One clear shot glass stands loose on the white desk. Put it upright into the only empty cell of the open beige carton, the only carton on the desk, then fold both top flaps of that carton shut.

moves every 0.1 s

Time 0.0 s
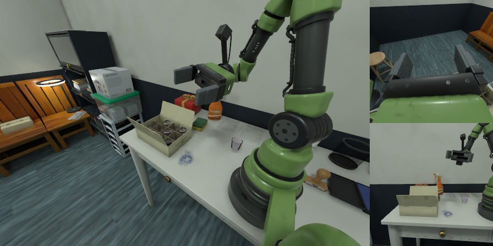C534 R500523325413507450450478584094

hold
R501502501500499499500
R503504503501497496500
R507509507502493493500
R510513509504490489500
R513516511507488486500
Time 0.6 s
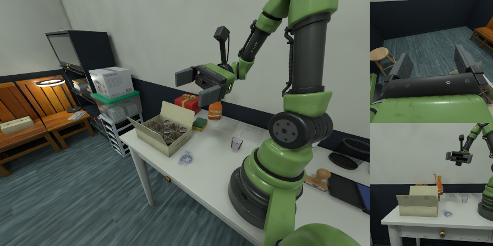C534 R502526327417514445443480580094

R513516511510487484500
R513516511512487485500
R512515510514487485500
R511514509515488486500
R511513508516488486500
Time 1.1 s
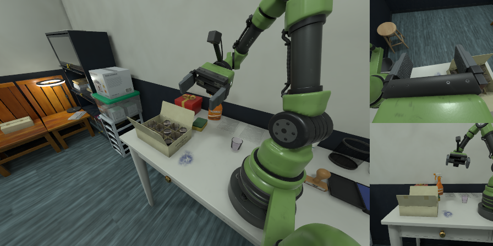C534 R507532331435541436425482564094

R510512508517489487500
R510511507517489488500
R510511507517489489500
R510510508517488489500
R509510508518488490500
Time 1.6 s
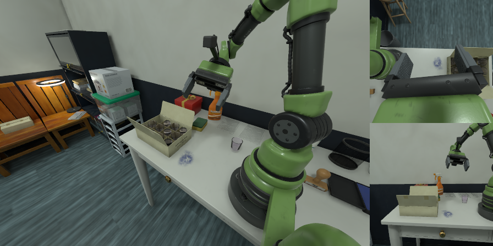C534 R511537334455566440413483546094

R509510508518488490500
R509510508518487491500
R510509508518487492500
R510509509518486492500
R510509508518486493500
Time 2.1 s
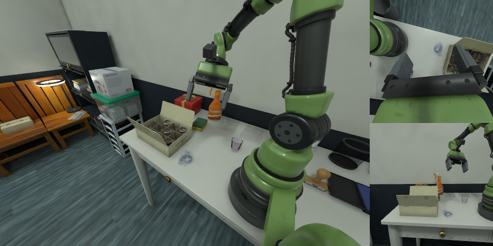C534 R515541338475585454404485524094

R510509509517485493500
R510509509517484494500
R510509509516483494500
R511509509515482495500
R512510509514481496500
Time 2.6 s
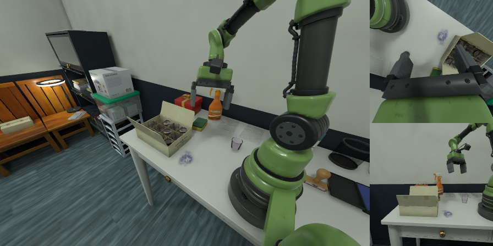C534 R520545342492596472400491498094

R514511509513480496500
R515512510511480497500
R516513510509479498500
R518514510507478499500
R519514509505477499500
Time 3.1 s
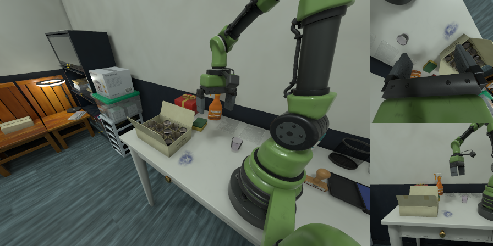C534 R526551346502599487406497467094

R519514507503476499500
R518513506502476500500
R518513504502476500500
R519512504502476499500
R521513503501477498500
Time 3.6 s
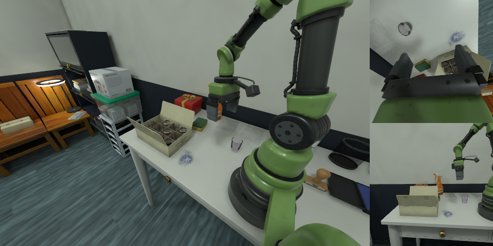C534 R534556348506600492423499437094

R522514503500477496500
R523515503499477495500
R522515503499477494500
R521514503499478492500
R520514503498478491500
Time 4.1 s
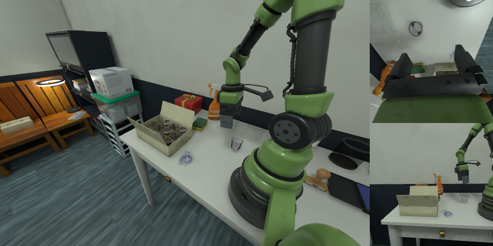C534 R543563350515599495448503414094

R519513504497479489500
R517512504496480488500
R516511504496480487500
R515510503496481486500
R515510503497481486500
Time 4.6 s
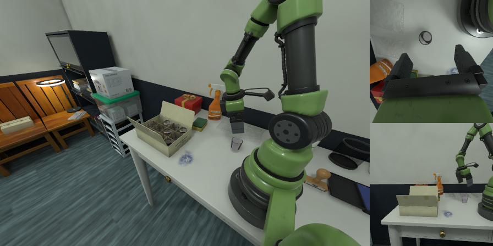C534 R551568351533594497477505403094

R514510504497482485500
R513510505497482485500
R513510505497483484500
R514510505498483484500
R514510505499483483500
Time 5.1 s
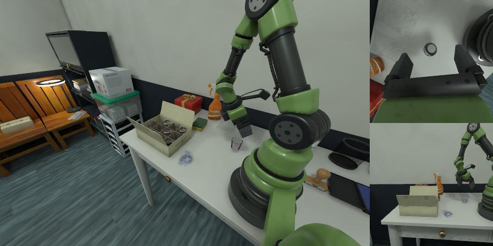C534 R557572353553584504504503400094

R513511506500483483500
R512511507501484484500
R510510506501486487500
R507508505501489491500
R504505503501493495500
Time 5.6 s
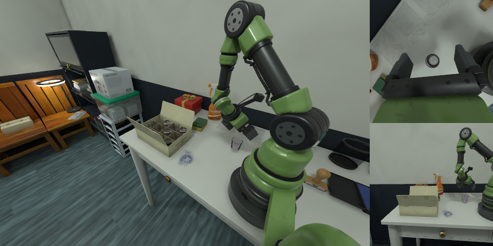C534 R562577356568571518526500404094

hold
hold
hold
R500501501500500500478
R499508501
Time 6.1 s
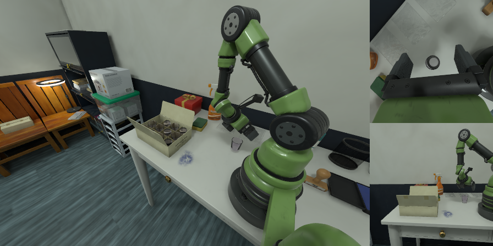C534 R562577356568570521529500404086

R498516502
R497525502
R496530502
R497530502
R498525501
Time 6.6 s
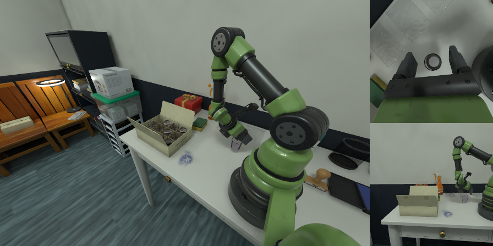C534 R561587357569570521529500404072

R499516500
hold
hold
R500500500500500500460
R500500500500500500460
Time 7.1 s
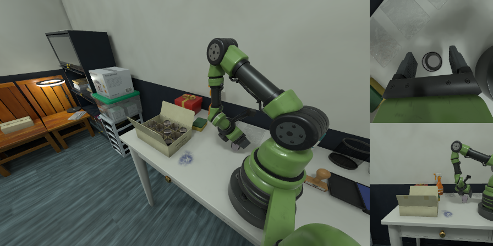C534 R561591357569570521529500404069

R500500500500500500460
R500500500500500500460
R500500500500500500490
R500500500500500500490
R500500500500500500490
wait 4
R499491500
R495481501500499501500
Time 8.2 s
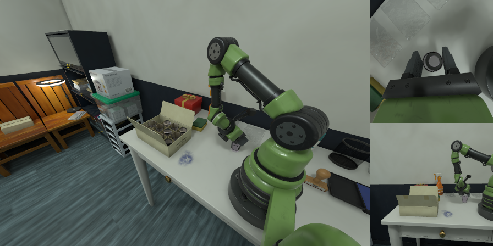C534 R561590357569570521529500404045

R484472503500493501500
R473468506500486501500
R464467508500480500500
R461467509500477500500
R459469509501476499500
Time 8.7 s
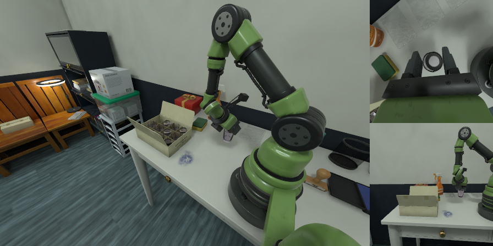C534 R548576360561571536550500414045

R459470509501476499500
R457472509501476499500
R455474510500476499500
R451476510500476499500
R449477510500476500500
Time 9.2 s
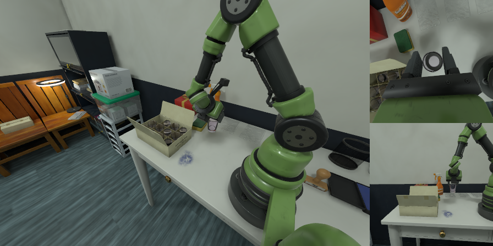C534 R529565363546569555577500436045

R446479510500476500500
R445481510500476501500
R442482510500476501500
R441483510500476501500
R440485510500476500500
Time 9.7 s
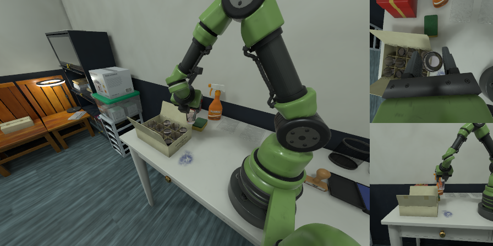C534 R505557367524570567594500466045

R439487510500475500500
R439487510500475500500
R440488509500475501500
R443488509500477501500
R447489508501478501500
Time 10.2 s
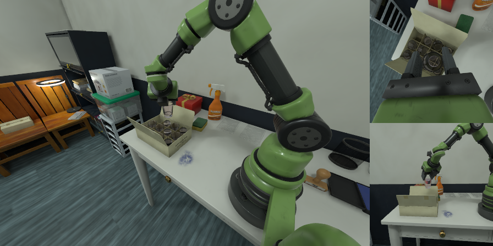C534 R480551371500570571600500500045

R457491506501482501500
R469494504501487501500
R482497503501492501500
hold
R498499501500499500500
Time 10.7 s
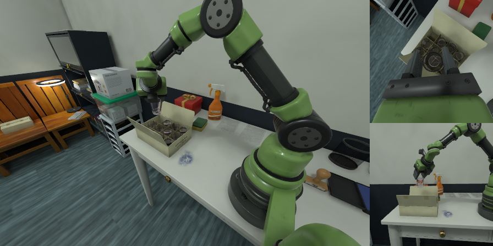C534 R470549372488569571599500516045

hold
R500500500
hold
hold
R499504508500501500500
R498508517500502499500
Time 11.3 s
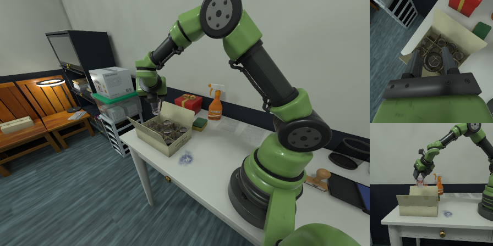C534 R470549373489570571599500515045

R496516530499503499500
R494522541499503499500
R492528550500502500500
R491531554501501501500
R491537551
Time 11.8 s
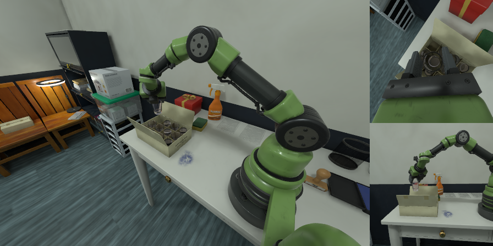C534 R467559390492570571599499511045

R493541546
R495544534501500501500
R496544523
R497543511
R498540505
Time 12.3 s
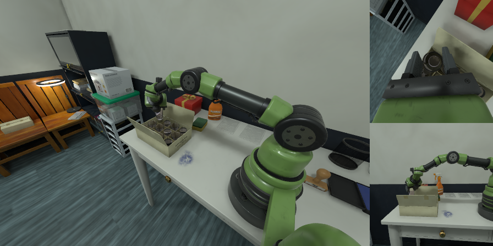C534 R465577403492570571599500511045

R500533501
R500525500
R500519500
R500515500
R500510500
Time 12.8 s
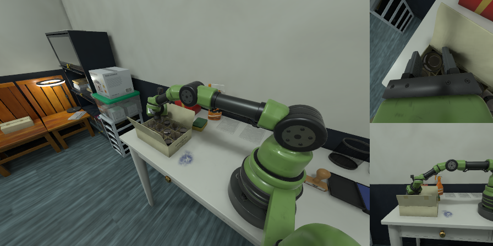C534 R465588404492569572599500511045

R500505500
hold
hold
hold
R500500500500500500510
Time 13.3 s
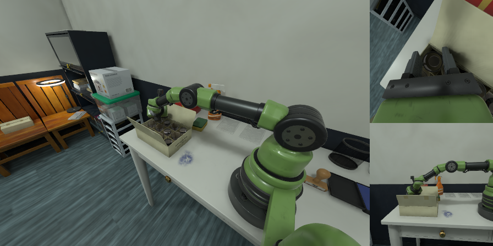C534 R465589404492569572599500511045

R500500500500500500504
R500496500
R500489500
R500475500
R500462500
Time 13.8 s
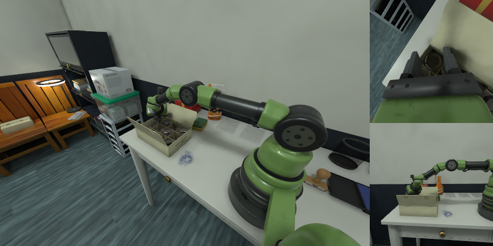C534 R465586404492569571599500511049

R500451500
R500447500
R500451500
R501462500
R500475500
